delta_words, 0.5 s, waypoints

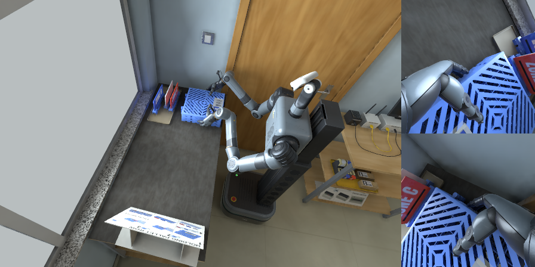R 154 1119 1271, -57 52 -64, -24 63 74, 96, tips 17 -13 122, 29 108 123, 6 111 123, -18 111 120. L 120 1120 1035, -24 45 86, 46 -73 51, 96, tips 17 13 122, 29 -107 123, 6 -110 124, -18 -109 120. Base. Camera 1996, 7 79 61, 100 -8 0

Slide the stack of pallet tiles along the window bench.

R left 17 down 2 near 89 tipnear 1 ccw 2 close 6i500497501m500492502r501492503 L left 15 near 79 tipaway 1i500500500m500505501r500504501 B500500500
